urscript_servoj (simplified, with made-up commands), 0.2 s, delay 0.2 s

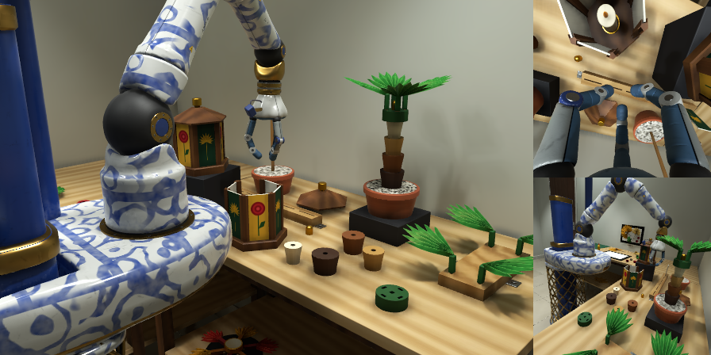R joints -13 33 11 96 -6 56 -52, 498 174 941, -7 -2 -100, 19 98 -3, 29, tips 0 -22 146, 19 11 147, -20 11 147. Torso joints 540. Base. Camera -324 -737 1247, 64 71 -29, 74 -67 -2
servoj([-0.2351, 0.5731, 0.1859, 1.6739, -0.1080, 0.9725, -0.9146])
rq_move(203)
set_thumb([0.000, -0.022, 0.146])
set_index([0.019, 0.011, 0.147])
set_middle([-0.020, 0.011, 0.147])
set_torso([0.540])
set_base([0.000, 0.000, 0.0000])

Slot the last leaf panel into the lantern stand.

servoj([-0.4153, 0.7573, 0.1024, 1.3294, 0.0059, 1.0979, -0.3644])
